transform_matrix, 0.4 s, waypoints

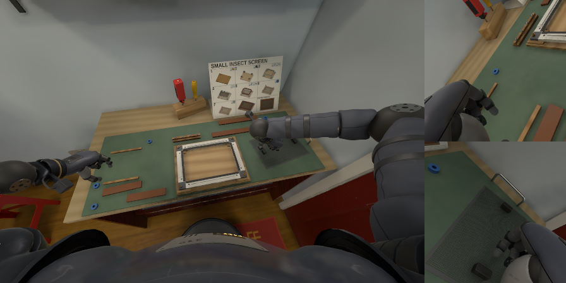R 495 -260 877, 0 0 -100, 34 -94 0, 24, tips 15 20 125, 15 74 125, 6 43 74, -10 40 66, -21 39 60. L 335 405 957, 0 0 -100, -95 30 0, 24, tips 15 -20 125, 15 -74 126, 6 -44 74, -10 -40 66, -21 -39 60. Base. Head 0 55. Camera 123 0 1456, 57 0 -82, 0 -100 0
right matrix: 0.941 0.339 0.001 0.495 0.339 -0.941 0.000 -0.260 0.001 0.000 -1.000 0.877; gripper: 0.024; thumb: 0.015 0.020 0.125; index: 0.015 0.074 0.125; middle: 0.006 0.043 0.074; ring: -0.010 0.040 0.066; little: -0.021 0.039 0.060
left matrix: -0.297 -0.955 0.000 0.335 -0.955 0.297 0.004 0.405 -0.004 0.001 -1.000 0.957; gripper: 0.024; thumb: 0.015 -0.020 0.125; index: 0.015 -0.074 0.126; middle: 0.006 -0.044 0.074; ring: -0.010 -0.040 0.066; little: -0.021 -0.039 0.060
base: 0.000 0.000 0.000
head: -0.002 0.960

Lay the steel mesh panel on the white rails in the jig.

right matrix: 0.941 0.339 0.002 0.494 0.339 -0.941 -0.001 -0.260 0.001 0.001 -1.000 0.867; gripper: 0.018; thumb: 0.015 0.024 0.125; index: 0.015 0.070 0.125; middle: 0.006 0.044 0.074; little: -0.021 0.039 0.059
left matrix: -0.297 -0.955 0.000 0.335 -0.955 0.297 0.005 0.405 -0.004 0.001 -1.000 0.957; thumb: 0.015 -0.019 0.125; index: 0.015 -0.073 0.126; little: -0.021 -0.039 0.059
